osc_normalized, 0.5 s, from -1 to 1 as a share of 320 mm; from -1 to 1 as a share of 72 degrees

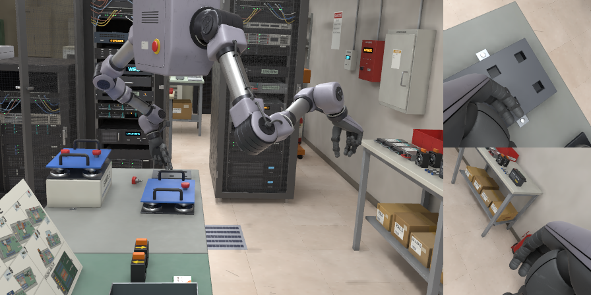R 429 -381 303, 0 0 -100, 100 0 0, 31, tips 15 24 125, 22 69 125, 5 69 125, -11 40 66, -27 37 59. L 207 431 84, -14 -84 -52, -47 -41 78, 46, tips 15 -16 125, 23 -77 126, 5 -77 125, -11 -40 66, -27 -38 59. Base. Camera -760 -1433 668, 54 81 -23, 83 -55 4

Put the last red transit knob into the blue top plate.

[0.000, 0.000, 0.000, 0.000, 0.000, 0.000, 0.36, 0.000, 0.000, 0.000, 0.000, 0.000, 0.000, 0.000, 0.000, 0.000, 0.000, 0.000, 0.000, 0.000, 0.000, 0.000, -0.097, 0.009, -0.003, -0.127, 0.258, 0.323, 0.04, 0.000, 0.000, 0.000, 0.000, 0.000, 0.000, 0.000, 0.000, 0.000, 0.000, 0.000, 0.000, 0.000, 0.000, 0.000, 0.000, 0.000, 0.000]
